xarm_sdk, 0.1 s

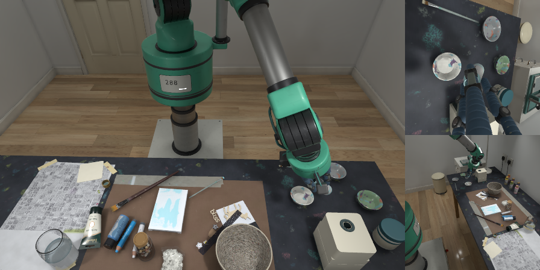R 700 499 113, -19 44 -88, -70 57 43, 33. Camera 1183 185 750, -73 -5 -68, -4 100 -2
arm.set_servo_cartesian([700.1, 499.1, 113.2, 153.8, 11.5, -134.4])
arm.set_gripper_position(222)

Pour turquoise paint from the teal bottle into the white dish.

arm.set_servo_cartesian([695.7, 498.7, 103.8, 147.6, 16.8, -141.4])
arm.set_gripper_position(129)
